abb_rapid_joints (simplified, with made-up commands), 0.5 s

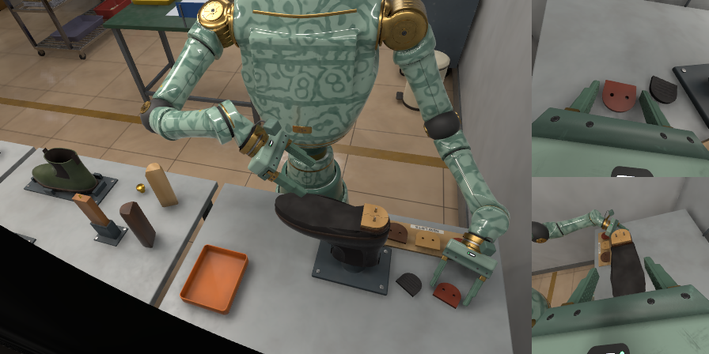R joints 65 26 -60 107 -118 71 -37, 438 59 333, 6 79 -61, 100 -6 1, 80. L joints 7 28 12 66 -111 56 -92, 493 431 16, 75 -37 -55, -45 -89 0, 71. Torso joints 394. Base. Camera 930 153 887, -63 -24 -74, -24 97 -11
T_ROB_R: MoveAbsJ [65.4,25.6,-60.4,107.4,-117.6,71.2,-37.0], v10, fine, tool0;
T_ROB_R: g_MoveTo 80.4;
T_ROB_L: MoveAbsJ [6.7,28.0,12.4,66.4,-111.0,56.4,-92.2], v10, fine, tool0;
T_ROB_L: g_MoveTo 71.1;
Set_torso [393.5];
Set_base [0.0,0.0,0.0];

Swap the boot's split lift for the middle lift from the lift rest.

T_ROB_R: MoveAbsJ [66.1,19.9,-62.7,103.7,-120.8,69.9,-34.5], v80, fine, tool0;
T_ROB_L: MoveAbsJ [-0.7,29.0,15.6,82.7,-118.3,56.9,-77.5], v150, fine, tool0;
T_ROB_L: g_MoveTo 74.1;
Set_base [0.0,0.1,0.0];
